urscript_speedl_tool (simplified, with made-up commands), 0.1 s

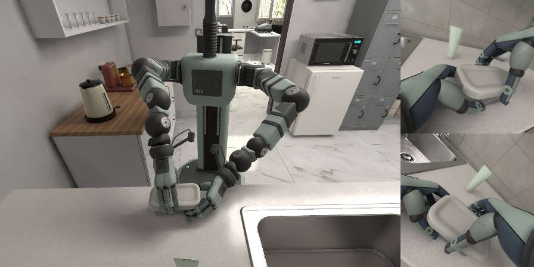R -73 438 356, 17 98 -6, 6 -7 -100, 77, tips 13 -8 104, 18 81 105, 3 82 105, -10 82 102. L -40 468 359, -91 41 -7, -6 3 100, 56, tips 13 -5 104, 20 -74 105, 6 -73 105, -9 -36 47. Camera 486, -1 55 84, 100 2 0

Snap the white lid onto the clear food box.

right: speedl(in_tool([-0.009, -0.020, 0.059, 0.00, 0.00, 0.00]), a=5)
right: rq_move(56)
right: set_thumb([0.002, 0.009, 0.000])
right: set_index([0.000, 0.000, 0.000])
right: set_middle([0.000, 0.000, 0.000])
right: set_ring([0.000, 0.000, 0.000])
left: speedl(in_tool([0.003, 0.004, -0.002, 0.00, 0.00, 0.00]), a=5)
left: rq_move(125)
left: set_thumb([0.000, 0.000, 0.000])
left: set_index([0.000, 0.000, 0.000])
left: set_middle([0.000, 0.000, 0.000])
left: set_ring([0.000, 0.000, 0.000])
